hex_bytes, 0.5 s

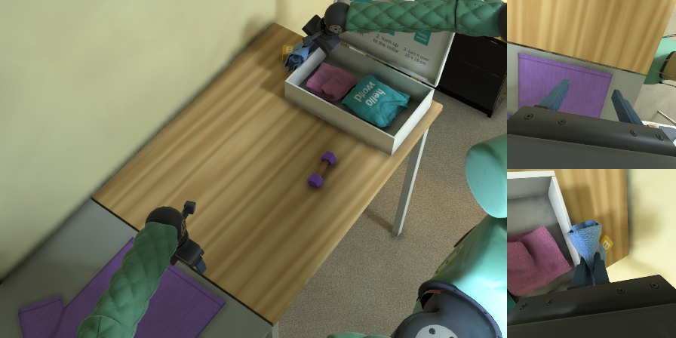R 109 1553 1565, -40 87 31, -69 -50 52, 11. L -220 1489 794, 11 98 14, 80 0 -60, 79. Base. Camera 1670, -3 81 58, 100 4 0

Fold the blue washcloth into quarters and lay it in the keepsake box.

8156207977B87FC80AF398038057FC80080080048B800800800
